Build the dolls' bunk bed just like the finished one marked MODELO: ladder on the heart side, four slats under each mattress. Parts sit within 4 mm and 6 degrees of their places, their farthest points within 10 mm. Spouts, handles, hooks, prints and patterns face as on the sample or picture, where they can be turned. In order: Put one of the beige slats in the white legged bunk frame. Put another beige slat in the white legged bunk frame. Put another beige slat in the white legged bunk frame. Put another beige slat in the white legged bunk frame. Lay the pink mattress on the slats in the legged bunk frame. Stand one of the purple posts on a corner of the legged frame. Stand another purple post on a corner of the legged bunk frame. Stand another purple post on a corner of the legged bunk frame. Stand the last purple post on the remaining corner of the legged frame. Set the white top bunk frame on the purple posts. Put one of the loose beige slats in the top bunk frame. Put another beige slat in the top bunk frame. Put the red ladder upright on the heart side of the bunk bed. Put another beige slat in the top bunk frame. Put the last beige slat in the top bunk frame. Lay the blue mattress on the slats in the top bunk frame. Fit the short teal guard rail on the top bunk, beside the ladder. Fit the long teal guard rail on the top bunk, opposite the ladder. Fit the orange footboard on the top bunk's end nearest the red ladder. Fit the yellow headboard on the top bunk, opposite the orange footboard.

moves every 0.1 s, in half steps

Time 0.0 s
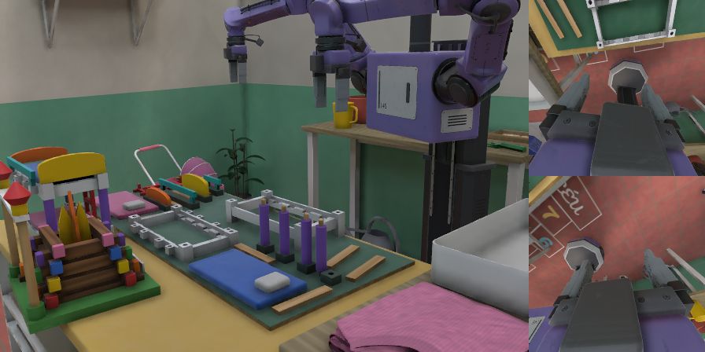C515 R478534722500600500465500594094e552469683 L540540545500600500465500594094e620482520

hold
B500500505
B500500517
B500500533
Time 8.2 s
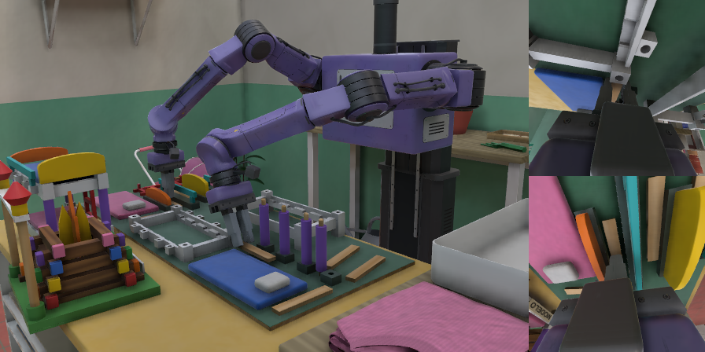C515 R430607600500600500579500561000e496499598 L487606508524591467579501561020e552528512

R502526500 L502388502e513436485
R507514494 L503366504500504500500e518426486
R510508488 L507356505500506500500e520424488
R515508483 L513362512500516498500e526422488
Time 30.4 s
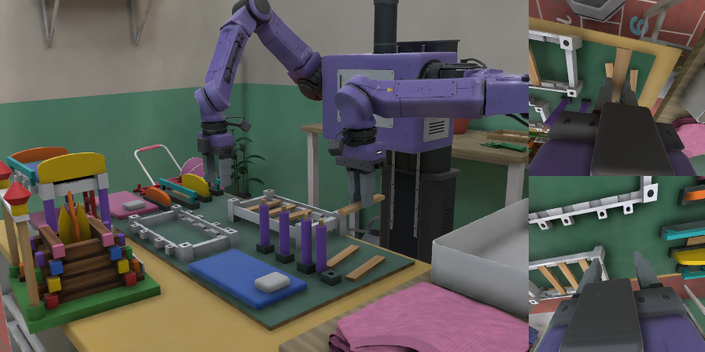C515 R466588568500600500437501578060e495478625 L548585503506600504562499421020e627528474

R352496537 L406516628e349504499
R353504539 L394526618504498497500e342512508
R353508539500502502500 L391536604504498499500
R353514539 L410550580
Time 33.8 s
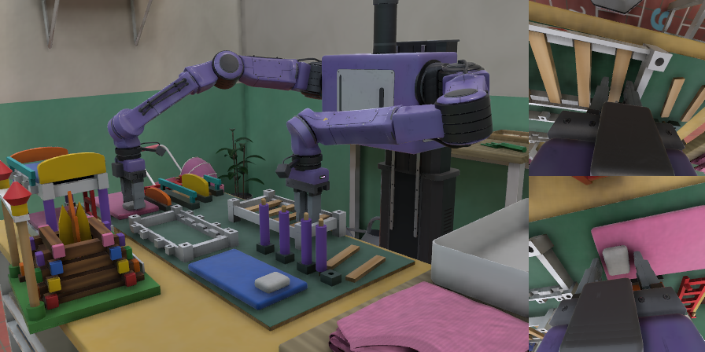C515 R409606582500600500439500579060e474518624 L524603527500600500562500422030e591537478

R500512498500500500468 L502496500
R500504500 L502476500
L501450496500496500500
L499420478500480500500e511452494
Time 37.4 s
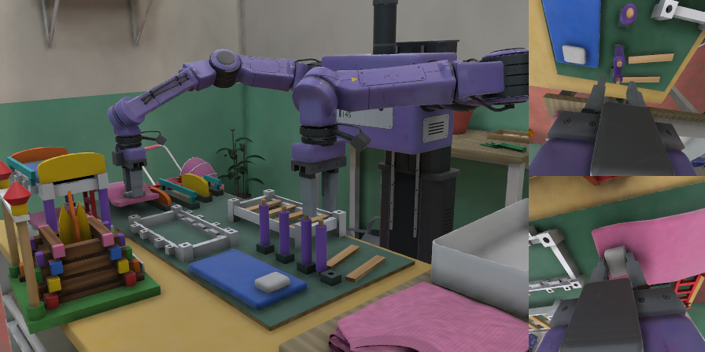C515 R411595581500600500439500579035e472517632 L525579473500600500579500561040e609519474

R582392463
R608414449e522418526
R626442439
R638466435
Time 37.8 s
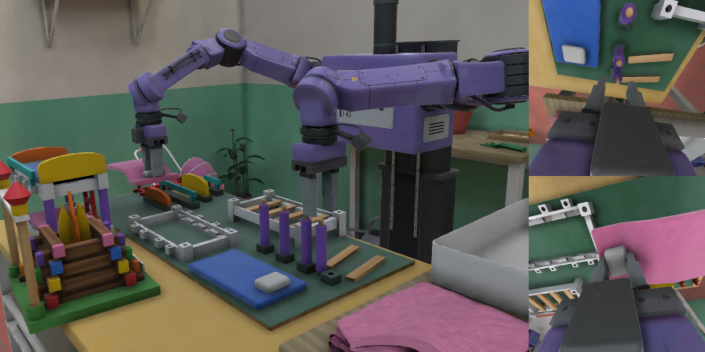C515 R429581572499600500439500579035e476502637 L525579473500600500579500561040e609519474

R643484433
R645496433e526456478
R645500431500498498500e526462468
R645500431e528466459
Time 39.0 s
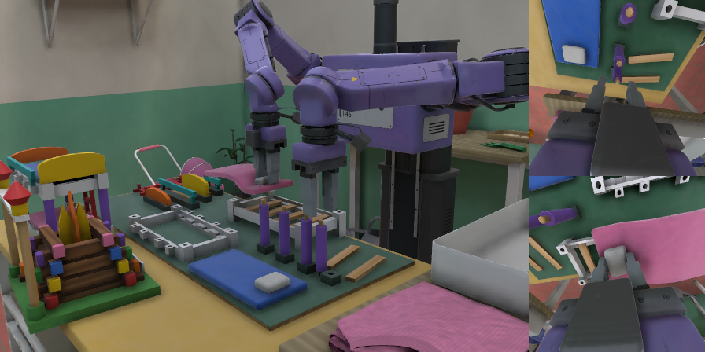C515 R504580536500600500438500579035e496485611 L525579473500600500579500561040e609519474

R640502434e564504423
R617518443e549518433
R578544463e529528445
R539556482e510532461 L500500500
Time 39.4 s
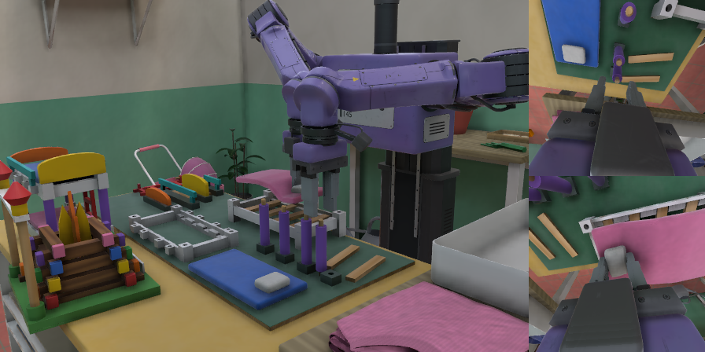C515 R523584528500600500438500579035e505487599 L525579473500600500579500561040e609519474

R511550494
R500542500
R498540500
R500538500
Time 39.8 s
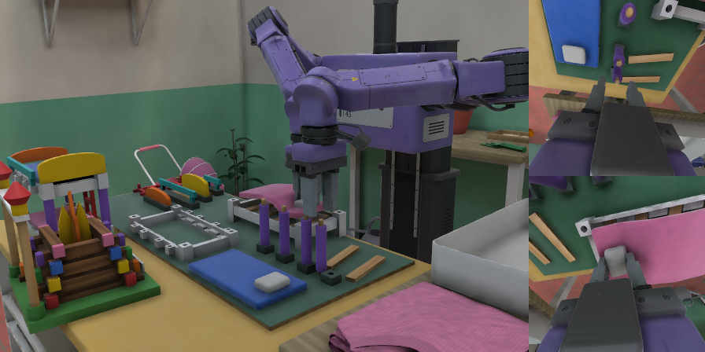C515 R524592527500600500438500579035e505491595 L525579473500600500579500561040e609519474

R500532500
R500522500500500500510
R498512502500500500505
hold
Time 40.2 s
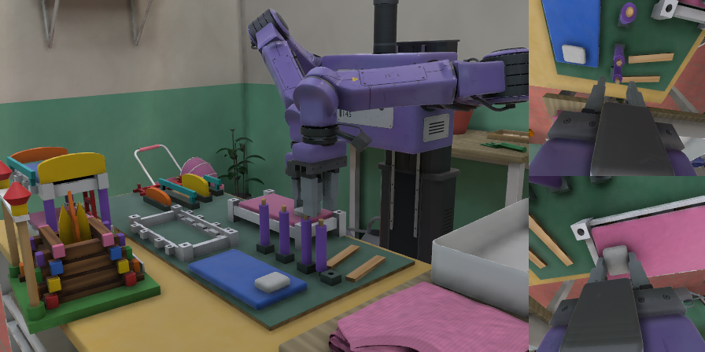C515 R524596527500600500438500579041e506493594 L525579473500600500579500561040e609519474

hold
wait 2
R498502500
R498502498
hold
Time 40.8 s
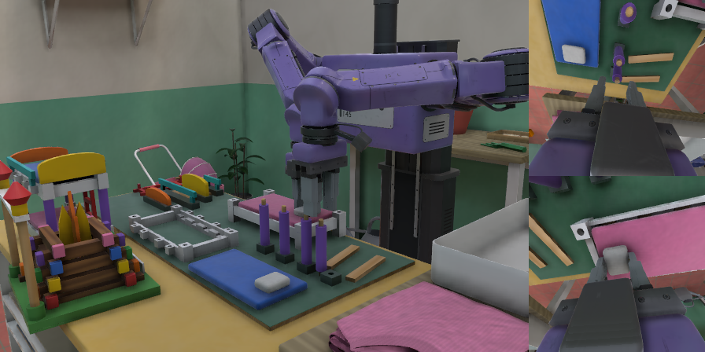C515 R524596527500600500438500579041e506493594 L525579473500600500579500561040e609519474

R498502498500500500509
hold
hold
hold
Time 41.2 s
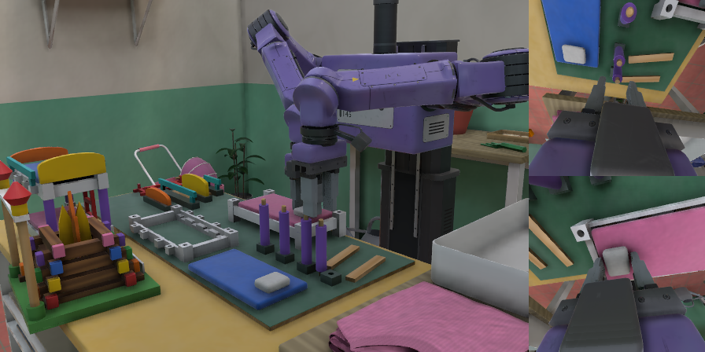C515 R523596527500600500438500579050e506493594 L525579473500600500579500561040e609519474

R500496502
R500480502
R498462498
R483444485
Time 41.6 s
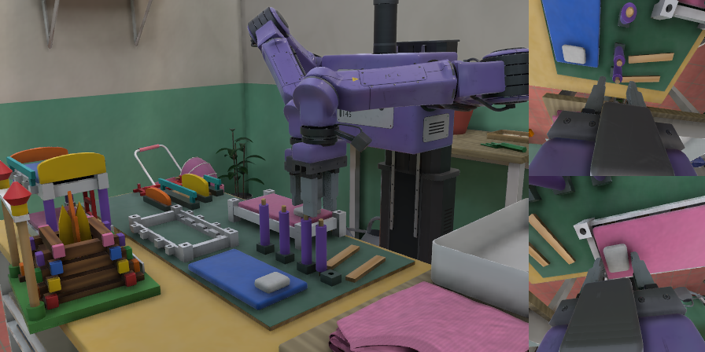C515 R523592527500600500438500579050e506492595 L525579473500600500579500561040e609519474

R463436469500500500490e490496510
R438434449e486514501
R419440435e487530488
R409450427e493544475
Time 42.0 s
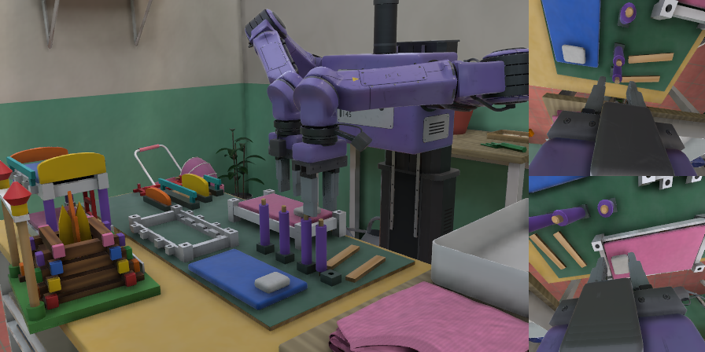C515 R512581518500600500438500579040e504493595 L525579473500600500579500561040e609519474

R409460427e499552465
R424478438e505554464
R444494455500502502500e508550468
R468504474
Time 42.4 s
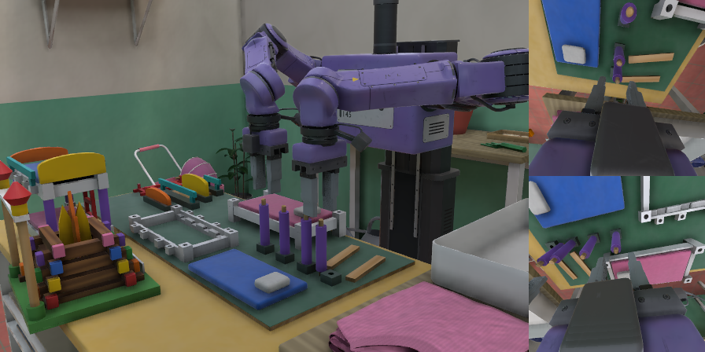C515 R500578508501600500439500579040e504502590 L525579473500600500579500561040e609519474

hold
hold
hold
R500524500498500500500
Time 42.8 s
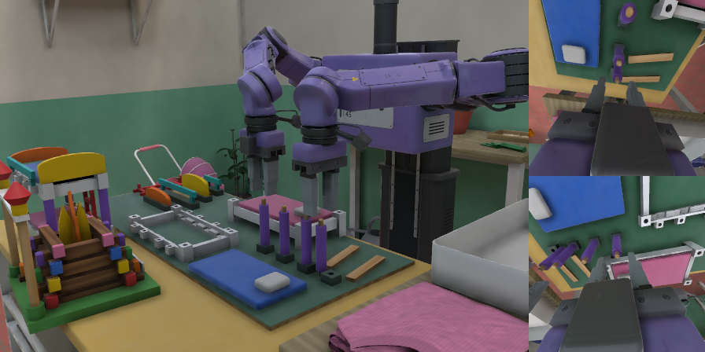C515 R499578507500600500439500579040e505504588 L525579473500600500579500561040e609519474

R500548498
R500572498
R500576498
R500566500
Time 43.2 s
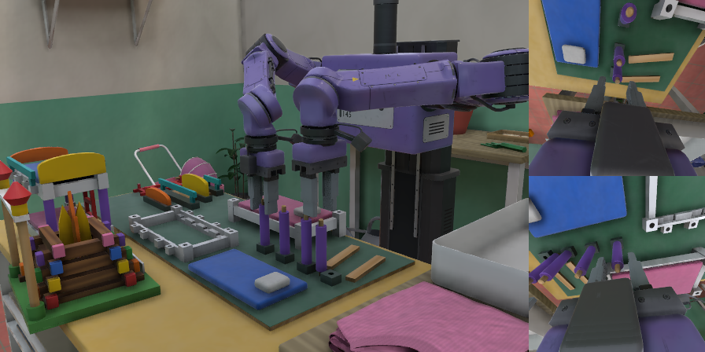C515 R499590506500600500439500579040e504508587 L525579473500600500579500561040e609519474

R502548500
R500526500
R500512500500500500460
hold
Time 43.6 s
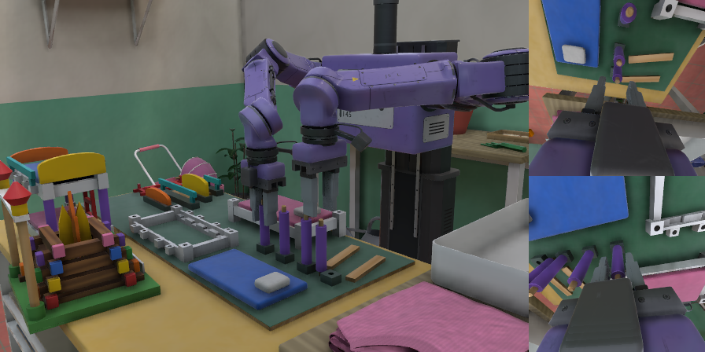C515 R499595506500600500439500579020e504512586 L525579473500600500579500561040e609519474

hold
hold
R500496502
R500474502
R499448506500498500500
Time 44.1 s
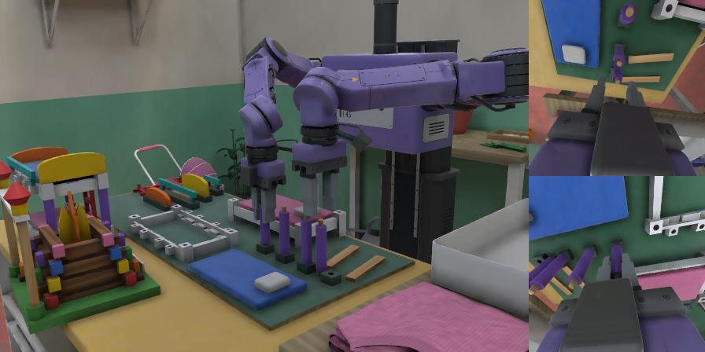C515 R499592506500600500439500579020e504511586 L525579473500600500579500561040e609519474

R501424535500486500500e478440539
R504416571500470500500e460414572
R507424613500452500500e444404604
R507442642500440500500e440410625
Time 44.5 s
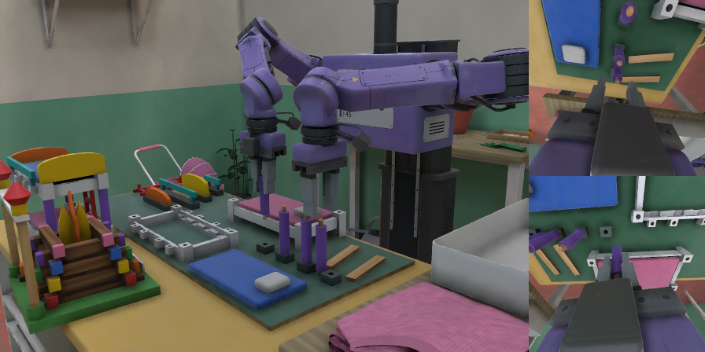C515 R499579519499600499425500566020e499498596 L525579473500600500579500561040e609519474

R509462660502434500500e439430637
R510474665502430500500e442450645
R510482667504428499500e447470648
R510488667504428499500e454486651
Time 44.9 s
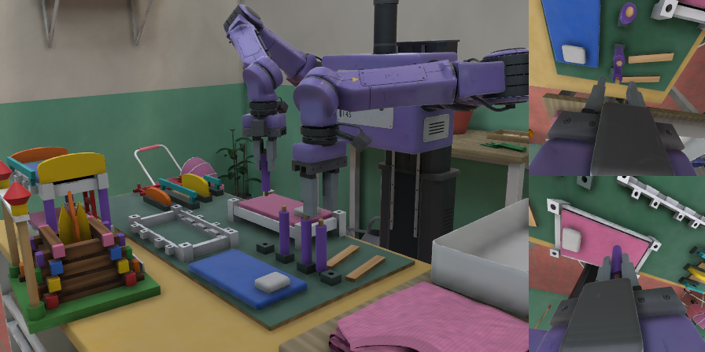C515 R501574547500600499405500530020e488487621 L525579473500600500579500561040e609519474

R510496667502428500500e460504653
R509506662502432500500e468518652
R509522633502444500500e476530621
R507534594502460500500e482532581
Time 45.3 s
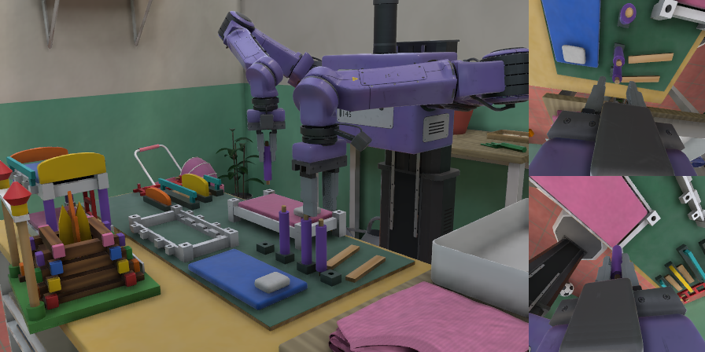C515 R502576573500600498400500493020e482489647 L525579474500600500579500561040e609519474

R505530552502476502500e490524541
R503518522
hold
R500502502502500500500
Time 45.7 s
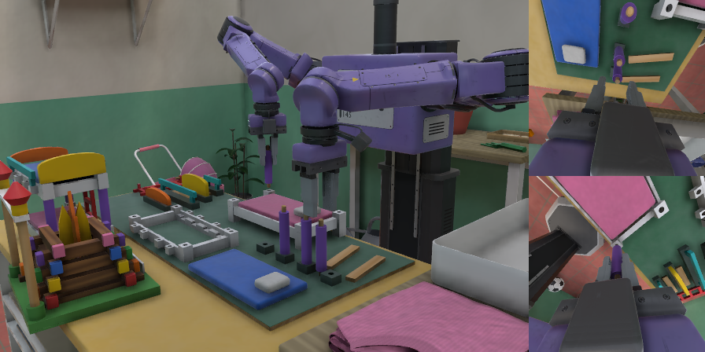C515 R502579577500600499401499485020e481492653 L525579473500600500579500561040e609520474

hold
hold
R500506500 L500524500
R500510500 L502548500500500498500
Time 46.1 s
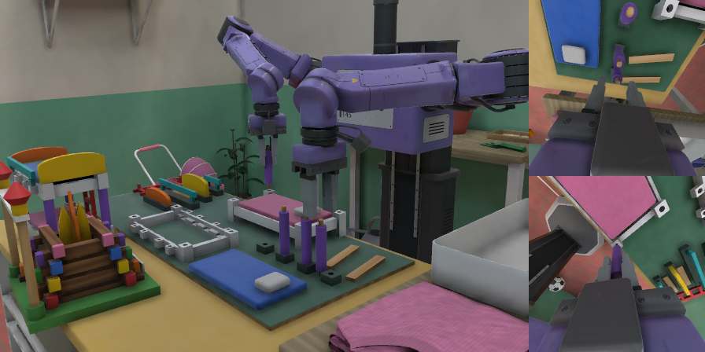C515 R502580578500600500401500485020e481492652 L525581473500600500579500561040e609520474

R500516500 L502572500e495532497
R500518500 L502578500
R500518500 L500566500
R502516500 L500548500
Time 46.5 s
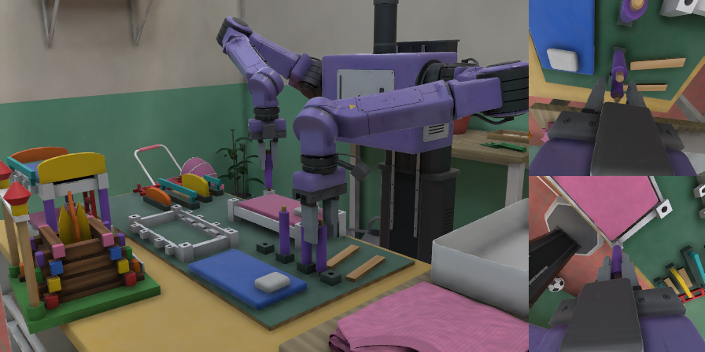C515 R502582578500600500401500485020e480493651 L525593473501600500579499561040e608525474

L500526500
R500512502
hold
L500502500
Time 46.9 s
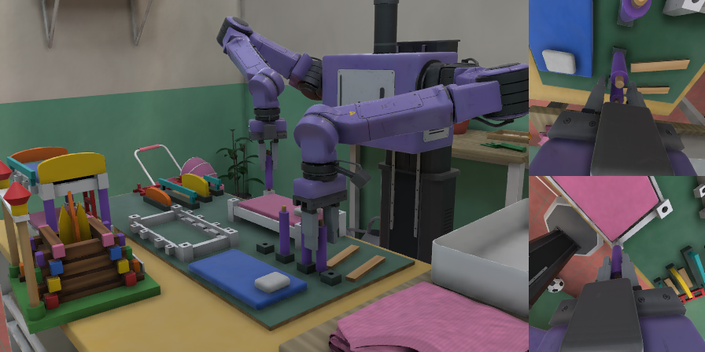C515 R502582578499600500401499485020e480493651 L525596473501600500579500561040e608526474

L500502500500500500460
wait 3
L498500500
hold
hold
R500516500
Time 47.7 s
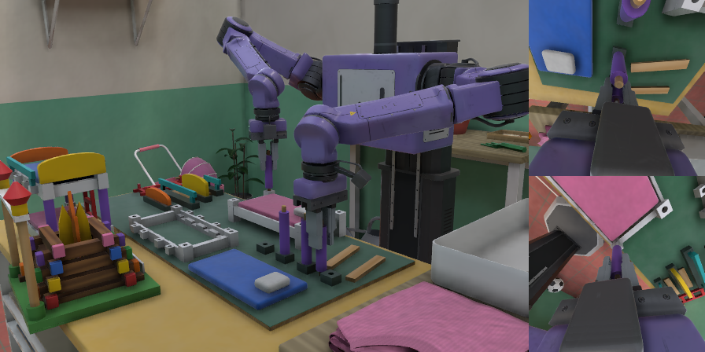C515 R502582578499600500401499485020e480493651 L526596473501600500579500561020e608526474

R500524500
R500526500
R500528500
R498530500
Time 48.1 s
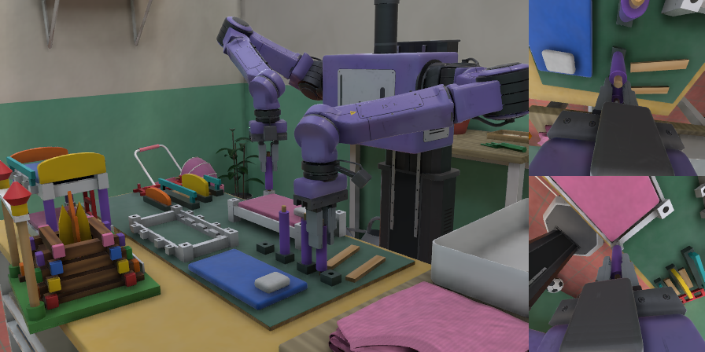C515 R503583578499600500401499485020e480493650 L526595474500600500579500561020e608526474

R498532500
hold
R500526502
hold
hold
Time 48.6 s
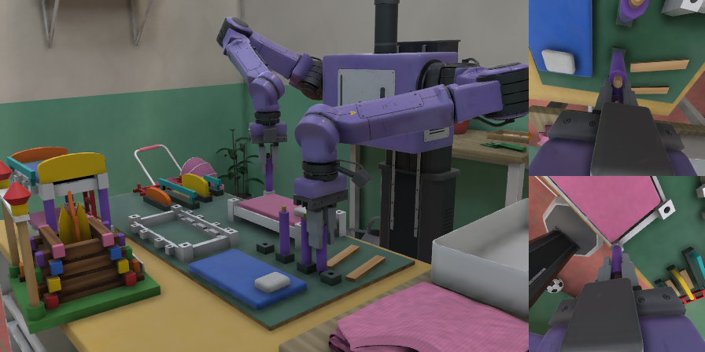C515 R502585578499600500401499485020e480493649 L526596474500600500579500561020e608526474

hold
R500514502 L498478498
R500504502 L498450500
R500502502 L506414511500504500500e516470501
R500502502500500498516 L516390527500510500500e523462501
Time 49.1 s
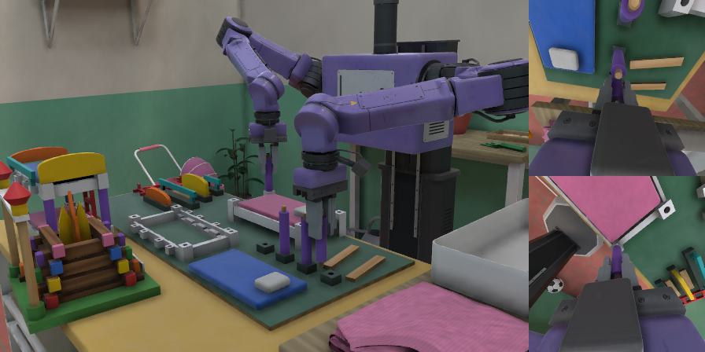C515 R502585577500600500401500485020e480493650 L526589474500600500579500561020e609523474

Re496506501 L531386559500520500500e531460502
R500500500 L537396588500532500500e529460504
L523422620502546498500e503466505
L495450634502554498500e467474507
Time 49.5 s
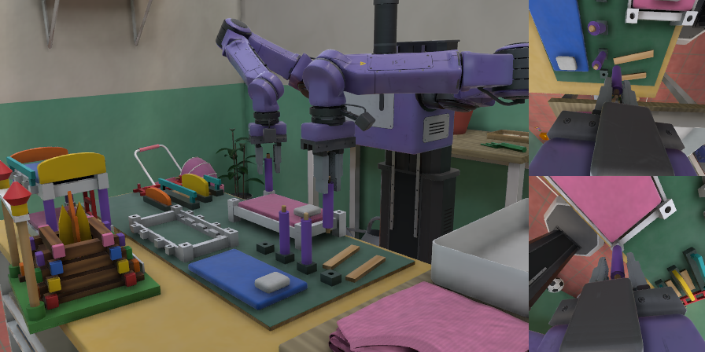C515 R502585578500600500401500485036e479494650 L531570487499600499588501547020e614517475

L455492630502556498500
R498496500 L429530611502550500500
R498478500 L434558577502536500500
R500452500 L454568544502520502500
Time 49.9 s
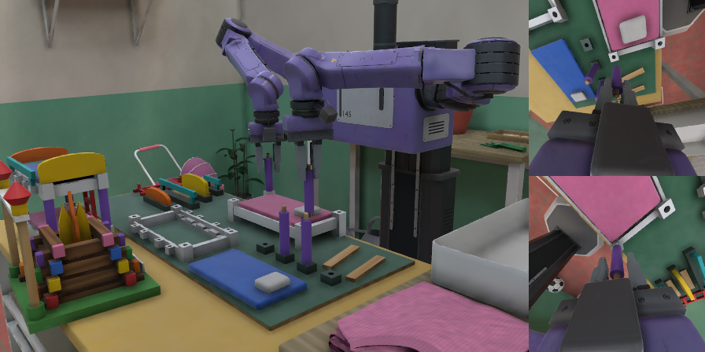C515 R502584578500600500401500485036e480493651 L521572507501600500598499518019e599515477

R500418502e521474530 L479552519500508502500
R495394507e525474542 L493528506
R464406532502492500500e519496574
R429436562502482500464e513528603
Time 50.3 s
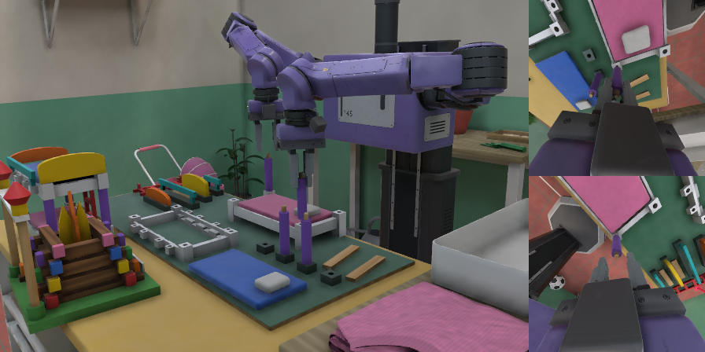C515 R501568580499600499401499484036e483489658 L519576509500600499599500515020e596517477

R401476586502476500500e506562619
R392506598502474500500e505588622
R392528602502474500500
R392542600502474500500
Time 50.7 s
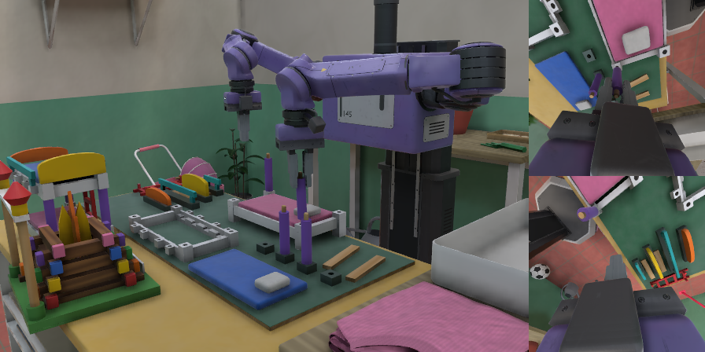C515 R484566596500600499405500470000e484503679 L519576509501600499599499515020e596517477

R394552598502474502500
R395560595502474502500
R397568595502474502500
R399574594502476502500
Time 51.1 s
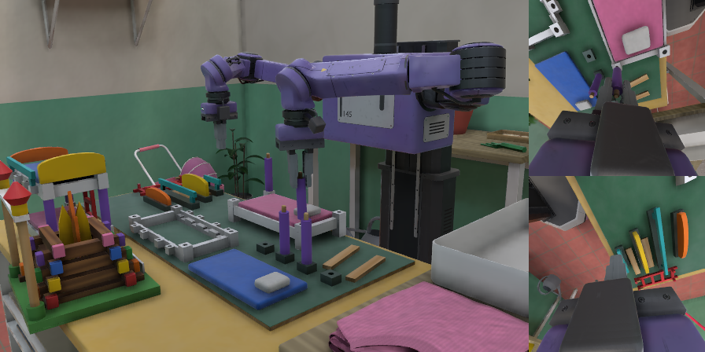C515 R466575613500600499410500455000e489521693 L519576509501600499599499515020e596517477

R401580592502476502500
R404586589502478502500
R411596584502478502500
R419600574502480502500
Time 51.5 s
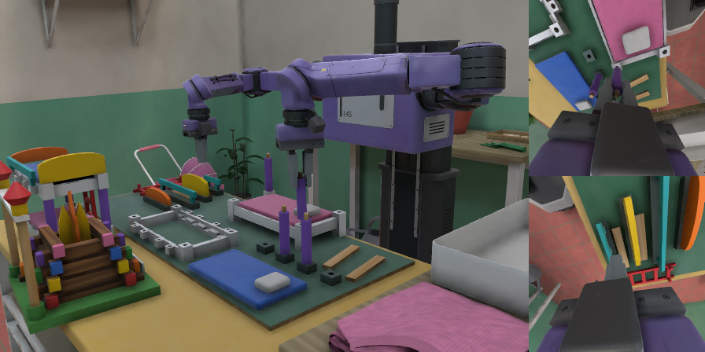C515 R450589628500600499417499444000e494532699 L519576509501600499599499515020e596517477

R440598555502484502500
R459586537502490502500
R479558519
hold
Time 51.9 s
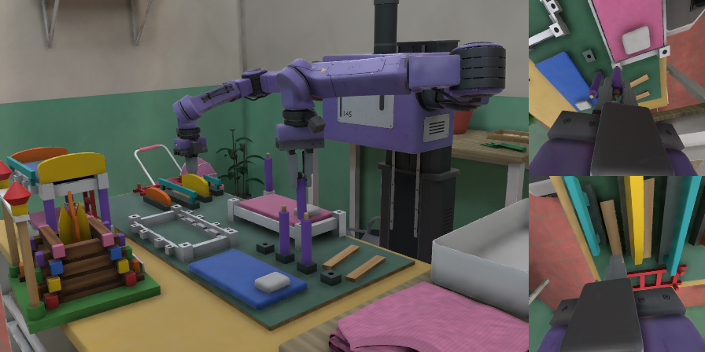C515 R442604636500600499422500438000e494532699 L519576509501600499599499515020e596517477

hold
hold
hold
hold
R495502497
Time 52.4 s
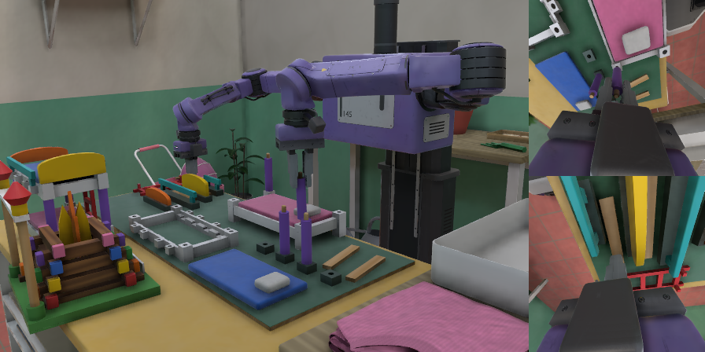C515 R442604636500600500422500438000e495533699 L519576509501600499599500515020e596517477

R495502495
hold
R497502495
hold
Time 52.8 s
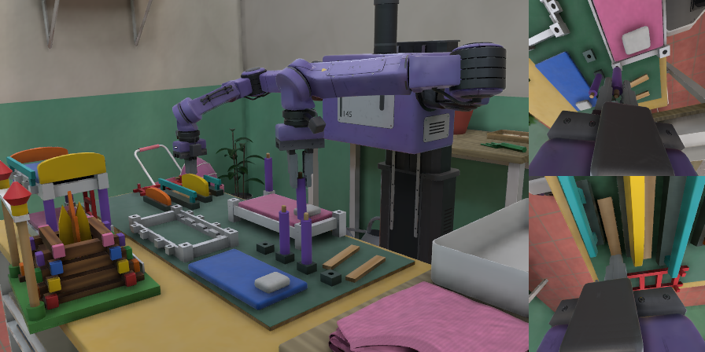C515 R442605636500600500422500438000e494532699 L519576509501600499599500515020e596517477

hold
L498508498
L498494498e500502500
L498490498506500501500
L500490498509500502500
